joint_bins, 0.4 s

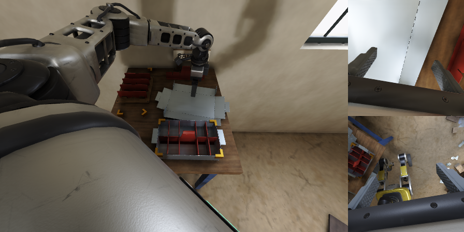R joints 156 41 -116 95 -42 108 -130, 338 -208 459, 0 0 -100, 0 -100 0, 110. L joints 84 47 -99 76 -91 76 -30, 520 300 49, 0 0 -100, 87 50 0, 106. Torso joints 380. Base. Head 42 54. Camera 94 49 464, 44 40 -81, 67 -74 0

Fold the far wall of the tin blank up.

128 128 128 128 128 128 128 255 118 125 126 123 125 118 128 245 128 128 128 128 128 128
